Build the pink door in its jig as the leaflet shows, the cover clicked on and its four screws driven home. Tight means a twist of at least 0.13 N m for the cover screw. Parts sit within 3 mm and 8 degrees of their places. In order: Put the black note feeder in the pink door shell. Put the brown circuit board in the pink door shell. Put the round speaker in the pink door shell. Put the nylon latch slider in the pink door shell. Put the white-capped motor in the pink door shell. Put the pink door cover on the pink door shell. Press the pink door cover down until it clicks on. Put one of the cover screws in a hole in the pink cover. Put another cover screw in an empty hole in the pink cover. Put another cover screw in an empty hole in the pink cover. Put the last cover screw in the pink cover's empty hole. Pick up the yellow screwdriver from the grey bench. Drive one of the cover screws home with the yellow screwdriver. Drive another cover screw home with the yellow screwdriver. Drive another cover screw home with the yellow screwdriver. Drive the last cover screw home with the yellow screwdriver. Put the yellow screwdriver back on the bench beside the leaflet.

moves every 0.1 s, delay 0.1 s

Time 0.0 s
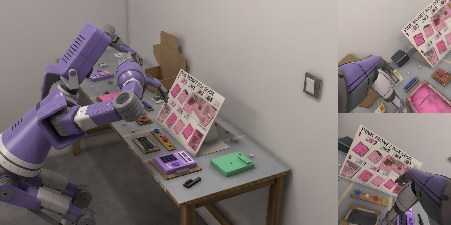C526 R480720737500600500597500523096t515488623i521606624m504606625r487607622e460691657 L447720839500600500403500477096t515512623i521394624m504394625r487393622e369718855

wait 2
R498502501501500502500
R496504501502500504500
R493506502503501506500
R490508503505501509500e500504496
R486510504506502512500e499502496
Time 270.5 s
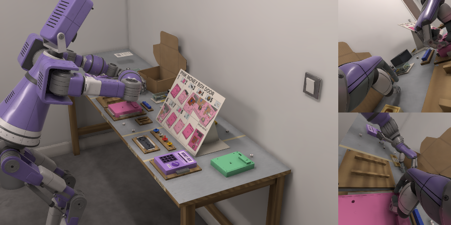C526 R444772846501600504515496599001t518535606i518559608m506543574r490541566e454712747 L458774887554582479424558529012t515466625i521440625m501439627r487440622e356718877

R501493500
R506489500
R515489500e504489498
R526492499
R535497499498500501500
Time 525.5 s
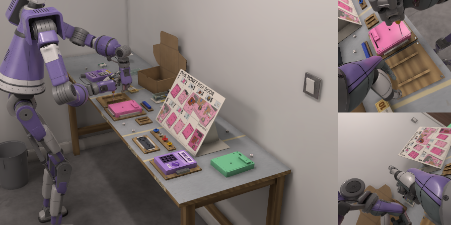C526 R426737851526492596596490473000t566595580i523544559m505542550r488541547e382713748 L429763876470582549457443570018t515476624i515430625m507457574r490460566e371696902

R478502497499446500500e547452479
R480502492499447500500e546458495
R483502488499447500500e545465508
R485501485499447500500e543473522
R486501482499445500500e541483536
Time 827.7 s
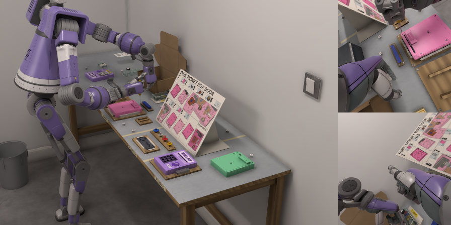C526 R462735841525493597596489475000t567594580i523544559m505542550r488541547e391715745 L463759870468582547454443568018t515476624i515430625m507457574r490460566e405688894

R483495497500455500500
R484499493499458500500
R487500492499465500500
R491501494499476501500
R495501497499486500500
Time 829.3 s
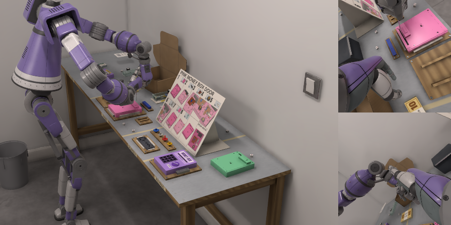C526 R445734847456494590590489543000t567594580i523544559m505542550r488541547e413695748 L457759878468582547454443568018t515476624i515430625m507457574r490460566e399688902

hold
hold
hold
hold
hold
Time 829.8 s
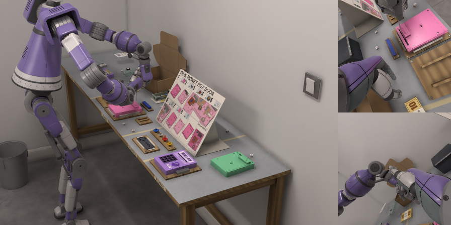C526 R446734846456494590590489543000t567594580i523544559m505542550r488541547e414695748 L458759878468582547454443568018t515476624i515430625m507457574r490460566e400688902

hold
Re505497501
Re510492502
Re513490503
Re513490504
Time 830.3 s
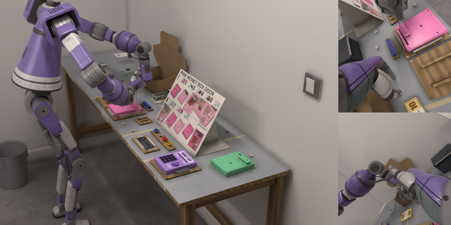C526 R446734846456494590590489543000t567594580i523544559m505542550r488541547e417692748 L458759878468582547454443568018t515476624i515430625m507457574r490460566e399688902

Re513491505
Re513490505
Re513490505
Re512491506
Re512491507
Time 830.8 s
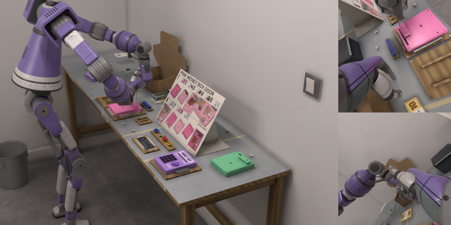C526 R446734846457494590590489543000t567594580i523544559m505542550r488541547e422688750 L458759878468582547454443568018t515476624i515430625m507457574r490460566e400688902

hold
Re505497503
hold
hold
hold
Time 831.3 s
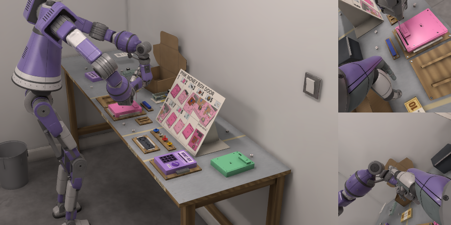C526 R446734846456494590590489543000t567594580i523544559m505542550r488541547e426685753 L458759878468582547454443568018t515476624i515430625m507457574r490460566e399688902

R499500500500498500500 L499500501
R494501501500491500500 L495503505500501500500
R487501503500481500500 L489506510500502500500e494503518
R481501504500471500500 L484508516500503500500
R477499504500464500500 L483508518500503500500
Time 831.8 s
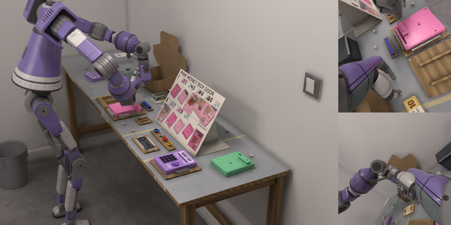C526 R441734847440493580580489559000t567594580i523544559m505542550r488541547e430685757 L455760880469582548455443568018t515476624i515430625m507457574r490460566e397689909

R477500503499460500500 L485508515500502501500
R479501502499460500500 L489506510
R483502501500464500500 L494503505500501500500
R486503501500470500500e515505543 L498501502
R491507501500480500500
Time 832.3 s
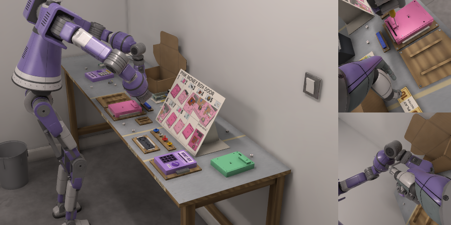C526 R429735846404493526526489596000t567594580i523544559m505542550r488541547e440688778 L449763886470582549457443570018t515476624i515430625m507457574r490460566e393692915

R497510500500491500500
R499508499500497500500
hold
hold
hold
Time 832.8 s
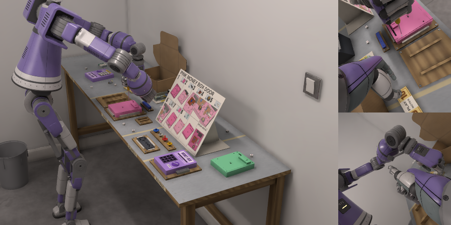C526 R427738845401493512513490599000t567594580i523544559m505542550r488541547e440690783 L449763886470582549457443570018t515476624i515430625m507457574r490460566e393692915

R500502501
R500503501
hold
R499502500
R499503499
R499504499
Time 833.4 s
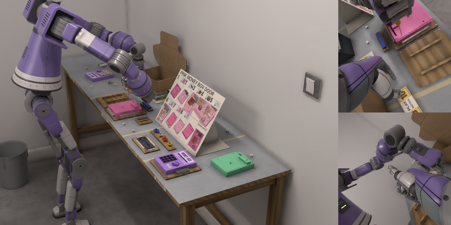C526 R427739845401493513513490599000t567594580i523544559m505542550r488541547e440691784 L449763886470582549457443570018t515476624i515430625m507457574r490460566e393692915

R499502499
hold
hold
hold
R501499501 L500500500
R502497501
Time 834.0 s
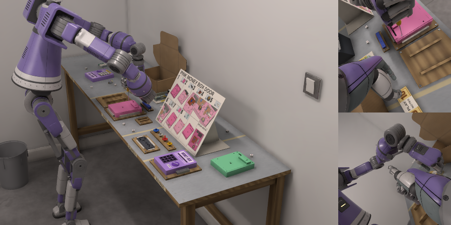C526 R427740845401494512513489599000t567594580i523544559m505542550r488541547e440691784 L449763886470582549457443570018t515476624i515430625m507457574r490460566e393692915

hold
hold
R500501500
R500502500
R499503499
